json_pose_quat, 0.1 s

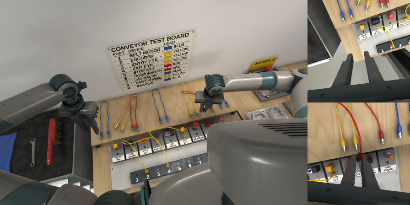R 487 -209 1040, 9 -3 -100, -33 -94 0, 13. L 427 361 1210, -16 3 -99, -17 -99 0, 30. Base. Camera 78 122 1861, 54 -7 -84, -23 -97 -6
{"right": {"position": [0.487, -0.209, 1.040], "rotation": [0.009, 0.984, -0.169, 0.049], "gripper": 0.013}, "left": {"position": [0.427, 0.361, 1.210], "rotation": [0.007, -0.993, 0.085, 0.081], "gripper": 0.030}, "base": [0.000, 0.000, 0.000]}

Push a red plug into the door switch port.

{"right": {"position": [0.462, -0.218, 1.032], "rotation": [0.028, 0.969, -0.200, 0.143], "gripper": 0.000}, "left": {"position": [0.428, 0.361, 1.209]}}
